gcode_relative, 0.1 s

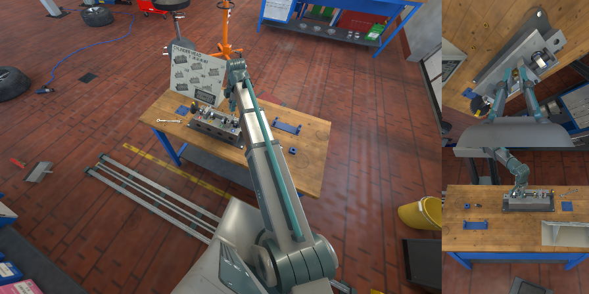R 574 418 180, 0 0 -100, -65 -76 0, 12. Base. Head 27 60. Camera 14 200 777, 45 23 -87, 46 -89 0

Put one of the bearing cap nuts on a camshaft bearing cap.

G91 G1 X-2.7 Y-1.4 Z-5.7 A0.0 B0.0 C0.0 S6.8
